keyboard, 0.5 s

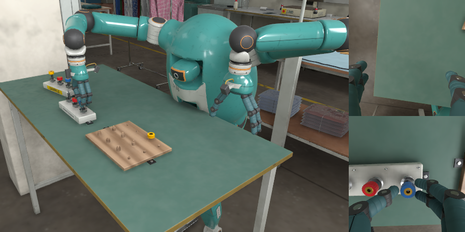R -343 455 1069, 0 100 0, 65 0 -76, 26, tips 0 -22 145, 12 21 147, -12 21 147. L 182 392 801, 0 100 0, -74 0 67, 126, tips 0 75 145, 12 -74 147, -12 -74 147. Camera 531, 1 43 90, 100 -2 0

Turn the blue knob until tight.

R> a1 s2 q60
